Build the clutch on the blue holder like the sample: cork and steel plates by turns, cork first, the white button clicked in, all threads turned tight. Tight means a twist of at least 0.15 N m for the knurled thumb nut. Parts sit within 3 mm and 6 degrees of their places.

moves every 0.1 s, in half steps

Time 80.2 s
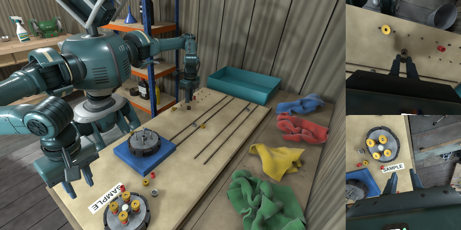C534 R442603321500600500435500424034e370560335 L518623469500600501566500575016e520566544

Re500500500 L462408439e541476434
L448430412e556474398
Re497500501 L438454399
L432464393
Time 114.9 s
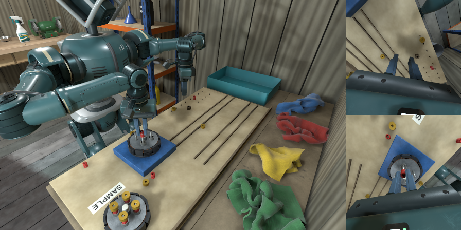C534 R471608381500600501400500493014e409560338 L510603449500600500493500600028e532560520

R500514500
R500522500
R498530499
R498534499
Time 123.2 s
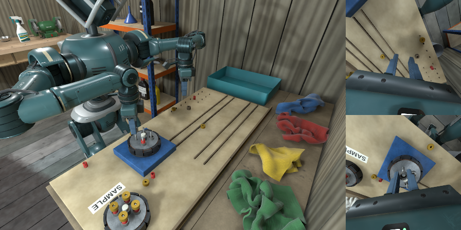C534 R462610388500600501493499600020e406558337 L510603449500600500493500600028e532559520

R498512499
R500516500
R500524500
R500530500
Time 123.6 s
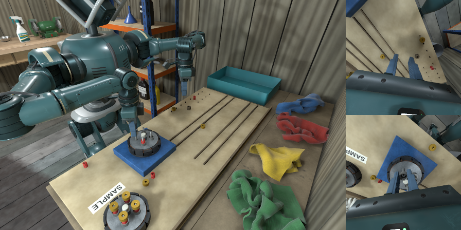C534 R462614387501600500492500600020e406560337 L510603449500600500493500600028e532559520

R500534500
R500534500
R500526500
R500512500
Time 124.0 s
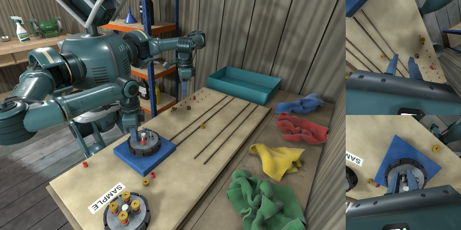C534 R462620387501600500492500600020e406563337 L510603449500600500493500600028e532559520

R500504500499500497500
hold
R500500500500500500500
hold
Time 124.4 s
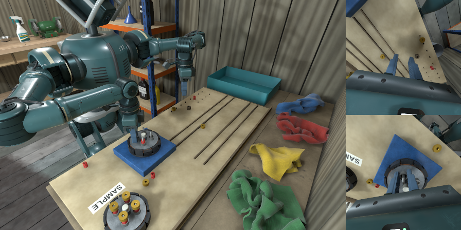C534 R462621387502600500492500600020e406564337 L510603449500600500493500600028e532559520

R500500500500500500510
R500500500500500500508
hold
hold
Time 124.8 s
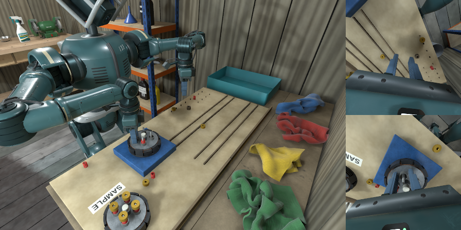C534 R462621387502600500492500600028e406564337 L510603449500600500493500600028e532559520

R500494500
R500460500
R502424497
R510398487500508500500
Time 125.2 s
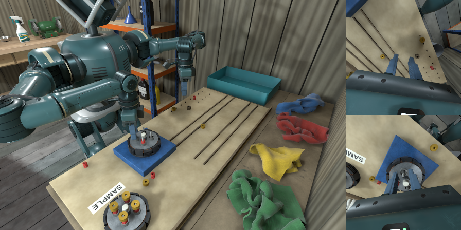C534 R462613387501600500492500600028e406560337 L510603449500600500493500600028e532559520

R518400471500520500500
R536450442502540501500
R552510415502560501500
R561550401502574501500
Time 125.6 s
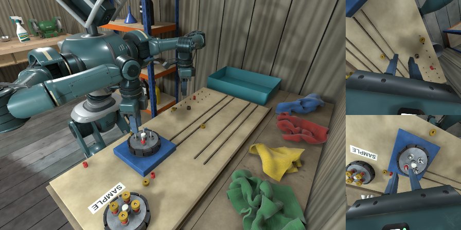C534 R467601379501600500512499599028e405555337 L510603449500600500493500600028e532559520

R560564403500576500500e507520500
R551580416498570499500e515530502
R539594432498560499500e515540502
R521598461500538500500e514546504
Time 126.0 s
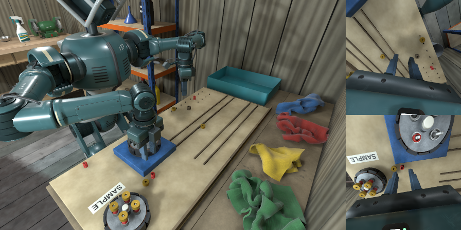C534 R479617359501600501563499578028e407562337 L510603449500600500493500600028e532559520

R509584485500518500500e510538504
R504550498498504499500e503524502
R500520500e500504500
Re498496499
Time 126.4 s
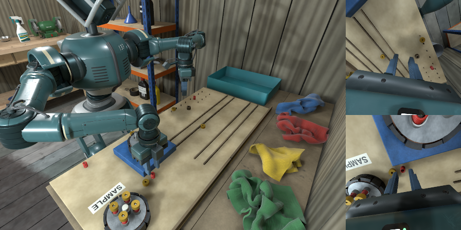C534 R481628357501600500569499573028e408567338 L510603449500600500493500600028e532559520

hold
R500500500
R498510499
R498522499
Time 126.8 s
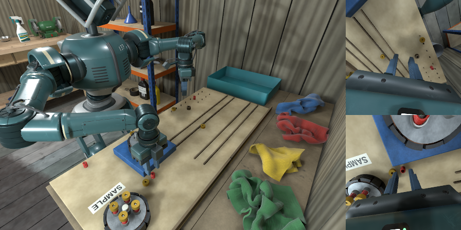C534 R481629357501600500569499573028e408567338 L510603449500600500493500600028e532559520

R498530499
R501528498
R500520500
R500510500
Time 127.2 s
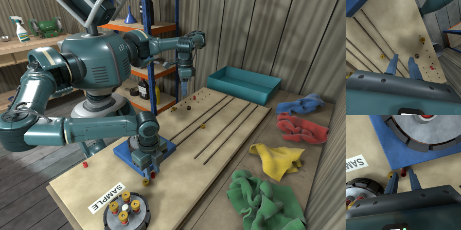C534 R480634357501600500569499573028e408569338 L510603449500600500493500600028e532559520

R500504500
hold
R500504500500500500472
hold
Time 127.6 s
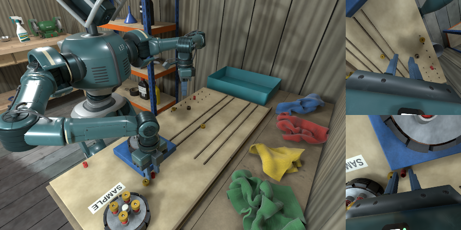C534 R480635357501600500569499573023e408569338 L510603449500600500493500600028e532559520

hold
hold
hold
hold
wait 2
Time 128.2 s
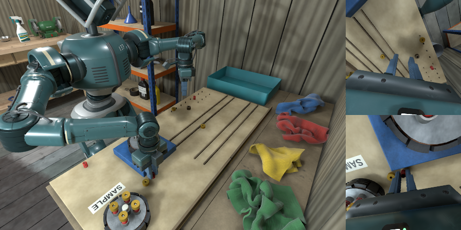C534 R480635357501600500569499573014e408569338 L510603449500600500493500600028e532559520

R500462500
R500424504500496500500
R499396525500478500500
R496396549499456502500
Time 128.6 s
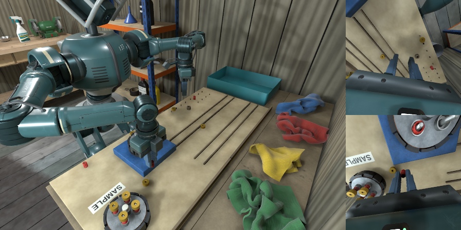C534 R480619360502600500561499579014e408564338 L510603449500600500493500600028e532559520

R494408574499436502500
R490426593500422500500
R490438604500418500500
R490450604502426501500
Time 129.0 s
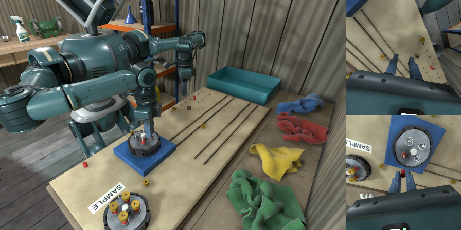C534 R478604379502600499511500599014e413556340 L510603449500600500493500600028e532559520

R493490580502450501500
R495528551500474500500
R497534524500490500500
hold
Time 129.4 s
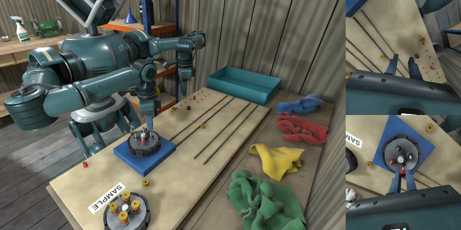C534 R477607389501600500493500600014e418557342 L510603449500600500493500600028e532559520

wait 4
R501500498
hold
hold
hold
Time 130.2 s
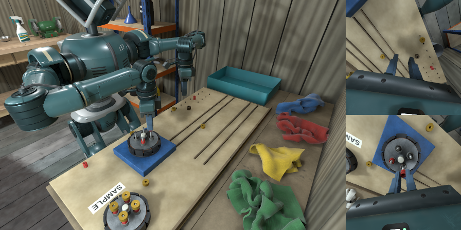C534 R477607388501600500493500600014e418557342 L510603449500600500493500600028e532559520

R498504499502498501500
R498508499
R498512499
R500516500
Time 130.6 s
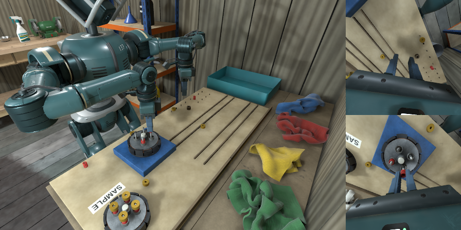C534 R477609388501600501492500600014e418558342 L510603449500600500493500600028e532559520

R500522500
R500530500
R500532500
R500532500
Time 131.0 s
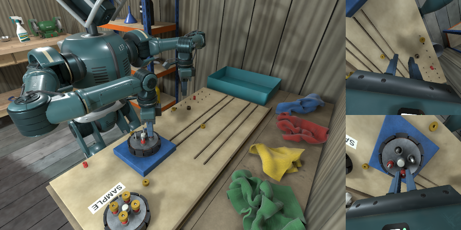C534 R477615388501600500492500600014e418561342 L510603449500600500493500600028e532559520

R500522500
R500512500
R500504500
R500502500
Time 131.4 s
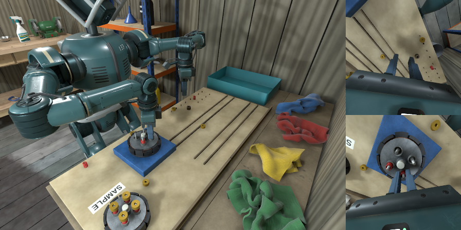C534 R477617388501600501492500600014e418562342 L510603449500600500493500600028e532559520

hold
hold
R500502500500500500510
R500502500500500500508
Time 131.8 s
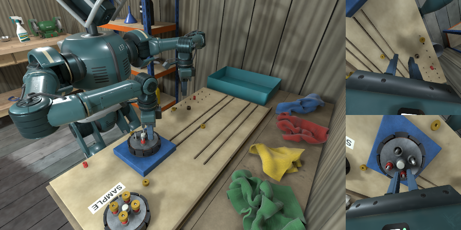C534 R477618388501600501492500600024e418563342 L510603449500600500493500600028e532559520

hold
hold
R500482500
R500454500
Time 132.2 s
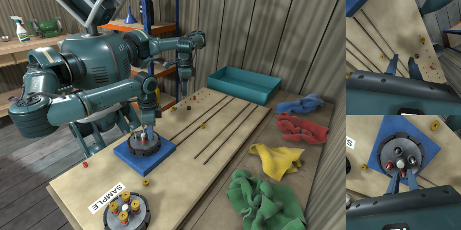C534 R477615388501600501492500600022e418562342 L510603449500600500493500600028e532559520

R501434498499500502500
R500432500e502460504
R500448500e501468503
R500474500e502480504
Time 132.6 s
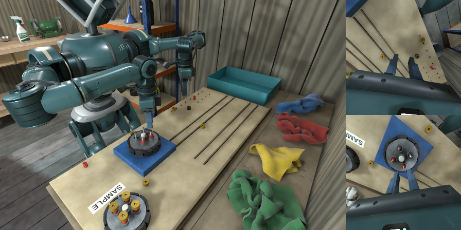C534 R477603388500600500492500600022e418555342 L510603449500600500493500600028e532559520

Re500498500
hold
hold
B496497500
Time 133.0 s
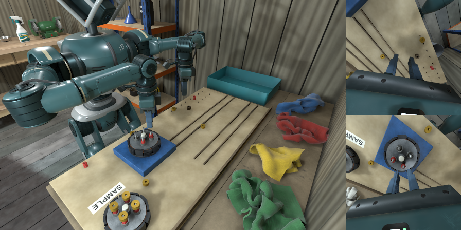C534 R477603388500600500492500600022e418555342 L510603449500600500493500600028e532559520

B487491500
B474483500
B463475500
B457471500
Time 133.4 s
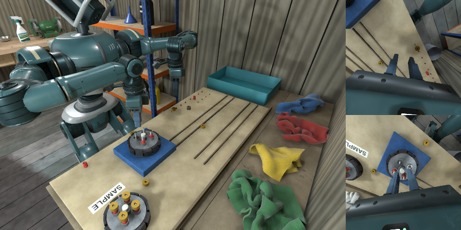C534 R463603390500600500492500600022e407555344 L497603450500600500493500600028e521559522

B458472501
R500500500 B465478501
B478486500
hold
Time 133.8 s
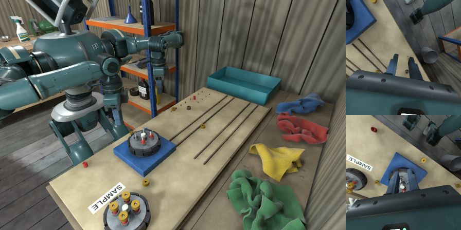C534 R448603392500600500492500600022e390555346 L481603453500600500493500600028e503559524

hold
hold
hold
hold
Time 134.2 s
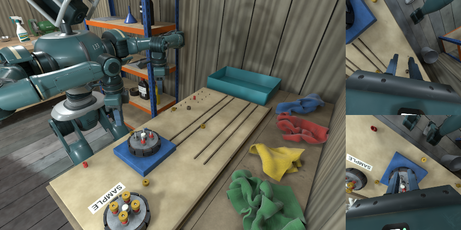C534 R449603392500600500492500600022e390555346 L482603452500600500493500600028e503559524

hold
hold
R471520482500500500505
R441542462
R419560445
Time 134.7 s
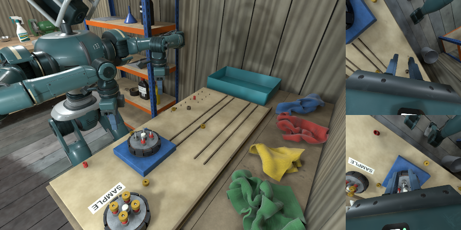C534 R443607388500600500492500600027e384557343 L482603452500600500493500600028e503559524

R410564440
R407568438
R410568440500500500500
R424564451
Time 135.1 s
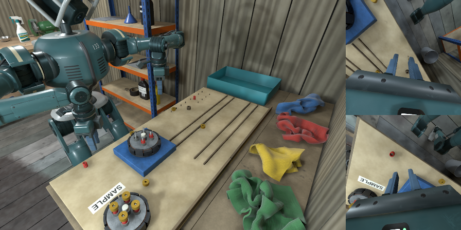C534 R425621375501600500492500600027e360565337 L482603452500600500493500600028e503559524

R444554465
R471534482
hold
hold
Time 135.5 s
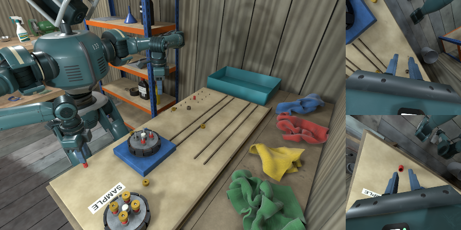C534 R417629371501600500492500600027e350568337 L482603452500600500493500600028e503559524

R500498500
R499500497
R495510492
R492520490
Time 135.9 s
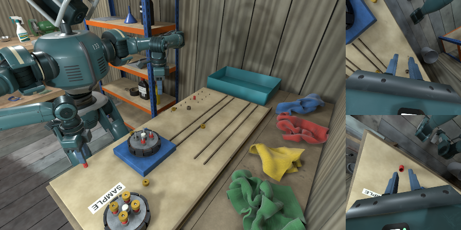C534 R417629370500600500492500600027e350568337 L482603452500600500493500600028e503559524

R493528493
R498528496
R500522500
R502510501
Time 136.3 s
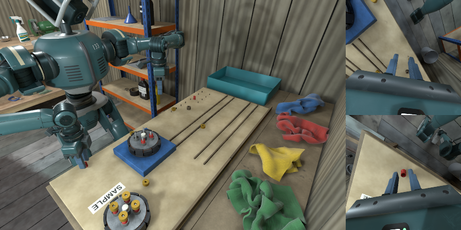C534 R416635369500600500492500600027e349570337 L482603452500600500493500600028e503559524

hold
R500500500
R500500500501500498473
hold
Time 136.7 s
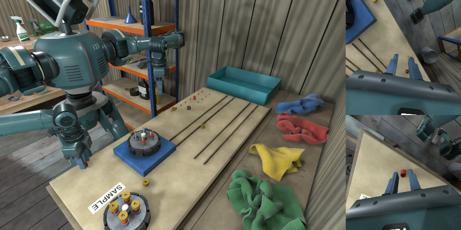C534 R416635369501600501492499600027e349570337 L482603452500600500493500600028e503559524

hold
hold
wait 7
R502500501
Re507490500
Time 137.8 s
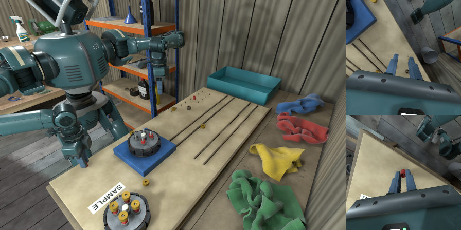C534 R416635369501600501492499600014e348570337 L482603452500600500493500600028e503559524

hold
hold
R500464500
R503424502
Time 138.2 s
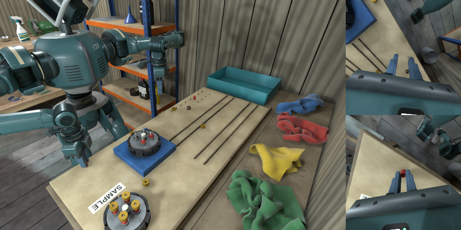C534 R416633369501600501492499600014e349568337 L482603452500600500493500600028e503559524

R519398507
R543400514499500502500
R575420527
R599446537
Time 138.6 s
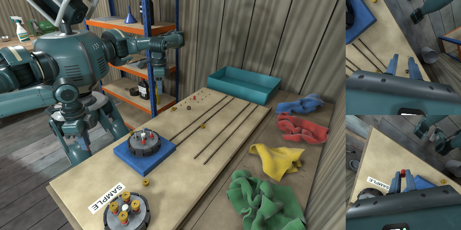C534 R425613372501600500492500600014e358561337 L482603452500600500493500600028e503559524

R610462542
R614468544e617474527
R614470544e615478538
R608476543e607484544
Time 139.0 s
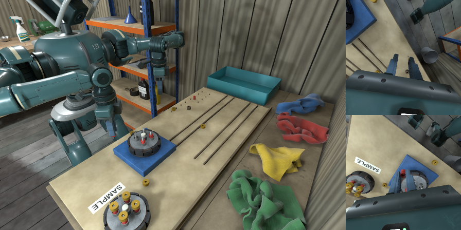C534 R445607380500600500492500600014e384556343 L482603452500600500493500600028e503559524

R590496534e579494539
R565514524e556502532
R535516512e530510516
R512506503e511506505
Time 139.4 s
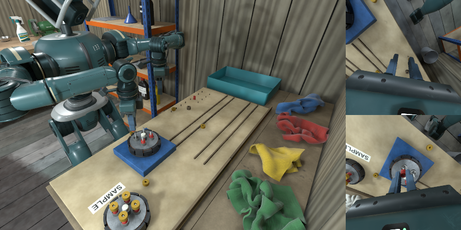C534 R462606387500600500492500600014e397556350 L482603452500600500493500600028e503559524

Re497498498
hold
hold
R502506501
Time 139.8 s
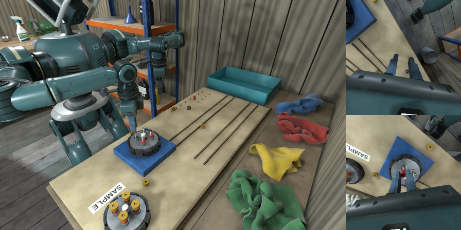C534 R462606387501600500492500600014e397556349 L482603452500600500493500600028e503559524

R503516502
R503520502
R502518501499502497500
R500522500
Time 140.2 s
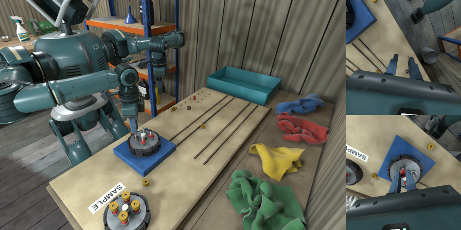C534 R463610387501600500493500600014e397558350 L482603452500600500493500600028e503559524

R500528500500500500500
R500532500
R500532500
R500522500
